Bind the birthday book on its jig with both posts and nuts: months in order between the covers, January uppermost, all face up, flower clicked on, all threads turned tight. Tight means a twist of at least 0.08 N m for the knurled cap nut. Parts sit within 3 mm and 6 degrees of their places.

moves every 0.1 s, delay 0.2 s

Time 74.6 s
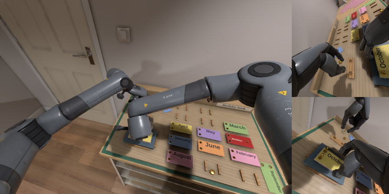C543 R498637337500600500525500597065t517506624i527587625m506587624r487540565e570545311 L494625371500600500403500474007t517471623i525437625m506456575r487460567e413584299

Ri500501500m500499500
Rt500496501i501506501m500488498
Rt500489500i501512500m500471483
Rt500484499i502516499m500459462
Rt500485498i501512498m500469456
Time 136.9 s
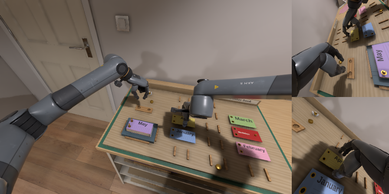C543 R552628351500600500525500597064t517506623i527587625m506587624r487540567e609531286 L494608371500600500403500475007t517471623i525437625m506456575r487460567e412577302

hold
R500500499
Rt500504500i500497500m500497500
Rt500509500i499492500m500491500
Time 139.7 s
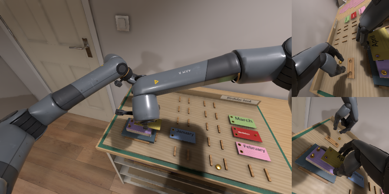C543 R501614337500600500526500596054t516512624i527582625m506582624r487542557e575528307 L494608371500600500403500475007t517471623i525437625m506456575r487460567e412577302

R497509501
R500506500
hold
hold
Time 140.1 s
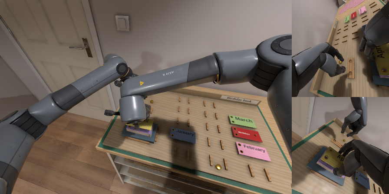C543 R494617338500600500526500596054t516512624i527582625m506582624r487542557e568530309 L494608371500600500403500475007t517471623i525437625m506456575r487460567e412577302

hold
R501502500500501500500
R500504500
R500506499
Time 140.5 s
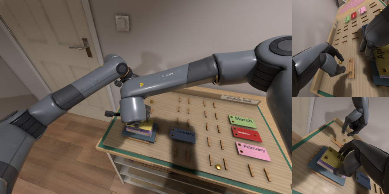C543 R494617338500600500526500597054t516512624i527582625m506582624r487542557e568531309 L494608371500600500403500475007t517471623i525437625m506456575r487460567e412577302

R500507499
R500507500
R500507500
R500505500
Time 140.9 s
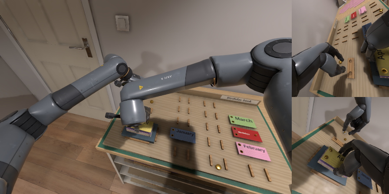C543 R494620338500600500527500596054t516512624i527582625m506582624r487542557e568532310 L494608371500600500403500475007t517471623i525437625m506456575r487460567e412577302

hold
hold
hold
R500504499
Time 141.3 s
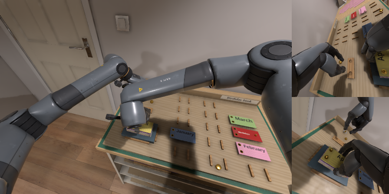C543 R494622338500600500527500596054t516512624i527582625m506582624r487542557e567533310 L494608371500600500403500475007t517471623i525437625m506456575r487460567e412577302

R500507500t501508500i500496500m500496500r500501500
R500506500t500503500i500499500m500499500
Rt500499500i500501500m500501500r500499500
Rt500499500i500502500m500502500r500499500
Rt500498500i500502500m500502500
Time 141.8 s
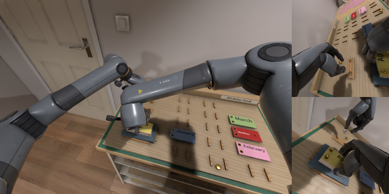C543 R494623338500600500527500596054t516512624i527582625m506582625r486542557e567534310 L494608371500600500403500475007t517471623i525437625m506456575r487460567e412577302

Rt500498500i500503500m500503500
Rt500496500i500503500m500503500
Ri500502500r500500501
R501498500r500499505
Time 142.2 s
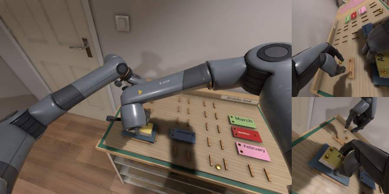C543 R494624338500600500527500596058t516510624i527584625m506584625r487542557e566534310 L494608371500600500403500475007t517471623i525437625m506456575r487460567e412577302

R504494499r500500506
R508489498r500500506
R519488499r500499505
R531489501r500499504
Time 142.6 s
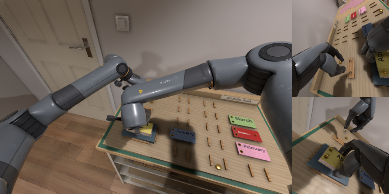C543 R495623337500600500527500596064t516507624i527587625m506587625r487541561e568534310 L494608371500600500403500475007t517471623i525437625m506456575r487460567e412577302

R542493502
R549498504t501500500
R552501505r500500501e542491477
R552501506
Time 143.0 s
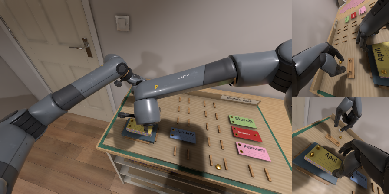C543 R507618338500600500527500596064t516507624i527587625m506587625r487540566e580529306 L494608371500600500403500475007t517471623i525437625m506456575r487460567e412577302

R552500506
R553501505
R553501505
R553501506
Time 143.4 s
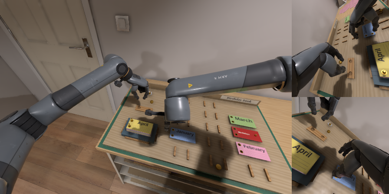C543 R530619340500600500527500596064t517507624i527587625m506587625r487540567e598526294 L494608371500600500403500475007t517471623i525437625m506456575r487460567e412577302

R552500506
R552500506501500500500e524499461
R553501506
R553500506
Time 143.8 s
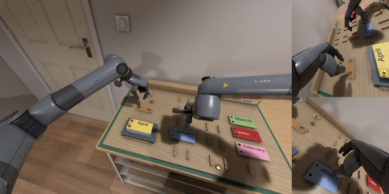C543 R553619342500600499527501596064t517507624i527587625m506587625r487540567e613527277 L494608371500600500403500475007t517471623i525437625m506456575r487460567e412577302

R553500505
R553501506500499500500
R552501506
R552500506
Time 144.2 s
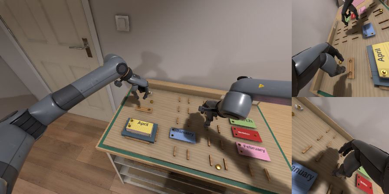C543 R577619344500600500527500596064t517507624i527587625m506587625r487540567e621528261 L494608371500600500403500475007t517471623i525437625m506456575r487460567e412577302

R552500506
R553500506
R553501506
R551501505
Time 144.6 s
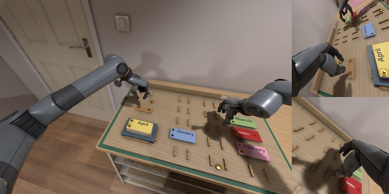C543 R597619346500600500526500597064t517507624i527587625m506587625r487540567e624530250 L494608371500600500403500475007t517471623i525437625m506456575r487460567e412577302

R546504505
R538508504500499500500
R523512503
R510513501
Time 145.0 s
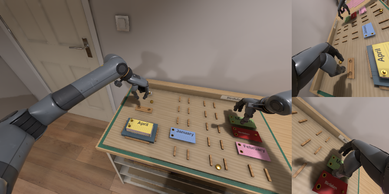C543 R620620349500600500526500597064t517507624i527587625m506587625r487540567e625531247 L494608371500600500403500475007t517471623i525437625m506456575r487460567e412577302

R502508500
hold
hold
R500499500
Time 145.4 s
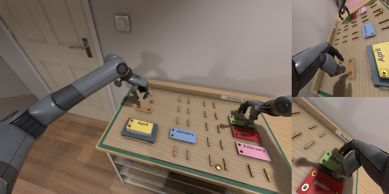C543 R628625349500600499525501597064t517507624i527587625m506587625r487540567e625533249 L494608371500600500403500475007t517471623i525437625m506456575r487460567e411577302

hold
R500501500e499497503
R501507500500501500500
R502514500500502500500
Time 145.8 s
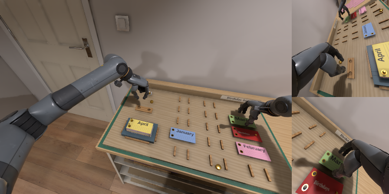C543 R629625349500600500525500597064t517507624i527587625m506587625r487540567e625533250 L494608371500600500403500475007t517471623i525437625m506456575r487460567e412577302

R502518499
R501515499
R501508500
hold
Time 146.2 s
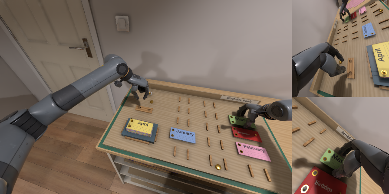C543 R629631349500600500527500596064t517507624i527587625m506587625r487540567e625533253 L494609371500600500403500475007t517471623i525437625m506456575r487460567e412577302

R500501499
Rt500502500i500498500m500497500
Rt500508500i499493500m500491500
Rt500511500i499489500m500488500
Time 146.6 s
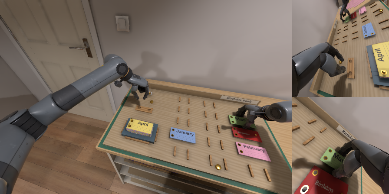C543 R630632350500600500527500596064t517507624i527587625m506587624r487540567e625534254 L494608371500600500403500475007t517471623i525437625m506456575r487460567e412577302

Rt500501500i500501500m500499500
Rt500504500i500500499m500500499r500500499
Rt501509499i500499499m500499499r500500497
Rt501511499i500496499m500497499
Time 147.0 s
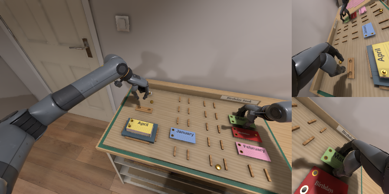C543 R630632350500600500527500596055t517510624i527582625m506582625r487540567e625533254 L494609371500600500403500475007t517471623i525437625m506456575r487460567e412577302

Rt500510499i500494500m500494500r500500497
R500499500t500510499i499493500m500493500r500500497
R500492500r500500497
R500484500r500500497
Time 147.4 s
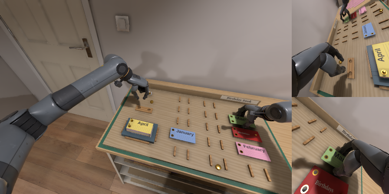C543 R629632349500600500527500596054t517513624i527583624m506583624r487540564e625534254 L494608371500600500403500475007t517471623i525437625m506456575r487460567e412577302

R500473500r500500497
R496467500
R485471498t501511499r500501497
R473480496
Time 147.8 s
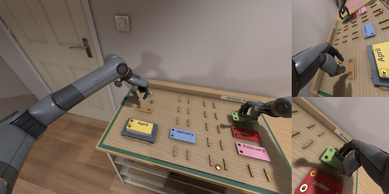C543 R629624349500600500527500596053t517512623i527582625m506582625r487540560e625532250 L494609371500600500403500475007t517471623i525437625m506456575r487460567e411577302

R460489495
R449495494
R445498493r500501499
R444499493500500499500
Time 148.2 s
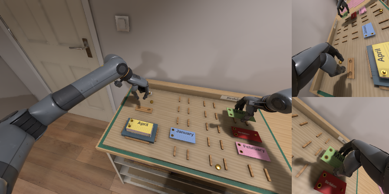C543 R618617348500600500527500596053t517512623i527582625m506582625r487541557e625530245 L494608371500600500403500475007t517471623i525437625m506456575r487460567e412577302

R443499493
R443499493
R443499493e493493527
R443498492
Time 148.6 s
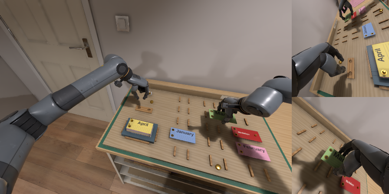C543 R594616345501600500527499596053t517512623i527582625m506582625r487542556e624529250 L494608371500600500403500475007t517471623i525437625m506456575r487460567e412577302

R443498492
R444499492
R444499493e478494543
R444499493
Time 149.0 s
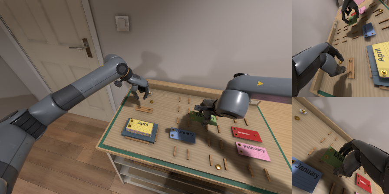C543 R569615342500600500527499596053t517512623i527582625m506582625r486542556e620527263 L494608371500600500403500475007t517471623i525437625m506456575r487460567e412577302

R444498493
R443499492
R443499493
R444499493499500501500e456500538
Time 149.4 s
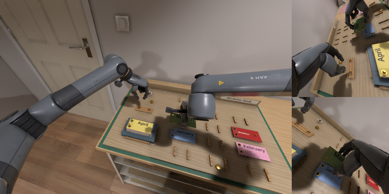C543 R541615339500600500527499596053t517512623i527582625m506582625r486542556e610525282 L494608371500600500403500475007t517471623i525437625m506456575r487460567e412577302

R444498493
R444498494
R445499497
R448500501
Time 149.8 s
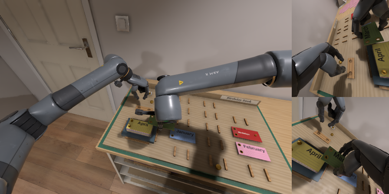C543 R519614337500600500527500596053t517512623i527582625m506582625r486542556e591525299 L494609371500600500403500475007t517471623i525437625m506456575r487460567e412577302

R460502504
R474504505
R487507503
R496508501
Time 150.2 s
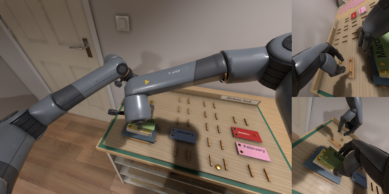C543 R497615337500600500527500596053t517512623i527582625m506582625r486542556e572529308 L494609371500600500403500475007t517471623i525437625m506456575r487460567e412577302

R500506500
R501502500
hold
hold
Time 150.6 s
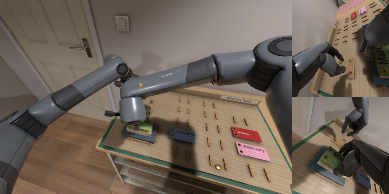C543 R494617338500600500527500596053t517512623i527582625m506582625r486542556e568531309 L494608371500600500403500475007t517471623i525437625m506456575r487460567e412577302

R500502499500501500500
R501504499
R501506499t502511499r500501500
R500508499
R500509500
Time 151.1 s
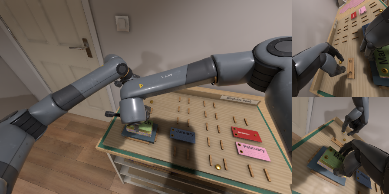C543 R494618338500600500528500596053t517512623i527582625m506582625r486542556e568531310 L494609371500600500403500475007t517471623i525437625m506456575r487460567e412577302

R500508500
R500505500
hold
hold
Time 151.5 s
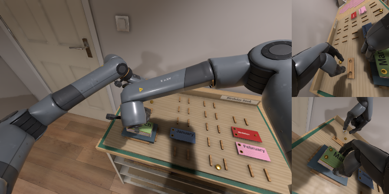C543 R495621338500600500528500596053t518512623i527582625m506582625r486543556e567533310 L494609371500600500403500475007t517471623i525437625m506456575r487460567e412577302

R500502500
R500503500t500508500i500496500m500496499
R500503500t500503500i500499500m500499500
Rt500499500i500501500m500501500
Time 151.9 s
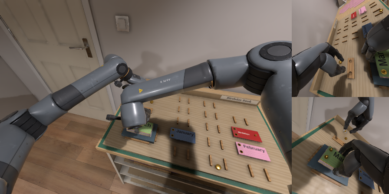C543 R495623338500600500528500596053t518512623i527582625m506582625r486543556e567534310 L494608371500600500403500475007t517471623i525437625m506456575r487460567e412577302

Rt500499500i500502500m500502500
Rt500498500i500502500m500502500
Rt500498500i500503500m500503500
Rt500496500i500504500m500504500
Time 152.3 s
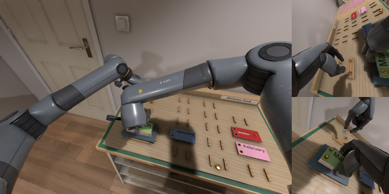C543 R495623338500600500528500596056t518510624i527583625m506583625r486543556e567534310 L494609371500600500403500475007t517471623i525437625m506456575r487460567e412577302

Ri500503500m500503500r500500501
Rr500499505
Rr500497506
R501499500r500498507
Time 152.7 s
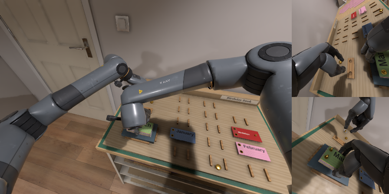C543 R495623338500600500528500596064t517507624i527587625m506587624r486543557e567534310 L494608371500600500403500475007t517471623i525437625m506456575r487460567e412577302

R504494499r500499505
R509489497t499500500r500500504
R520487495
R531489493
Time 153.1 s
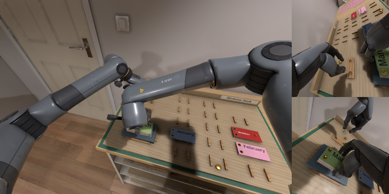C543 R495622338500600500528500596065t517506624i527587625m506587624r487541564e568533310 L494609371500600500403500475007t517471623i525437625m506456575r487460567e412577302

R542494491
R549499489
R552501488500500499500
R553501488
